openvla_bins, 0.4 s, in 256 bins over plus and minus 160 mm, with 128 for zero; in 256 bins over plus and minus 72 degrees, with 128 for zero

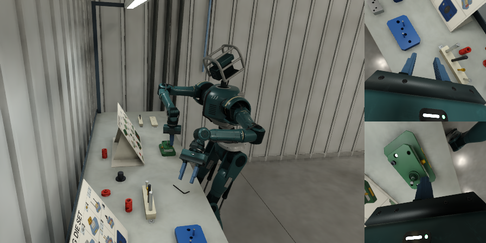R -68 140 1745, -5 94 34, 100 6 -2, 0. L 17 247 1165, -34 90 -26, -88 -20 44, 44. Base. Camera 817, 6 -94 -35

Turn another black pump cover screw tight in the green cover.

127 128 129 125 203 156 0 128 128 128 128 128 128 102 128 128 128
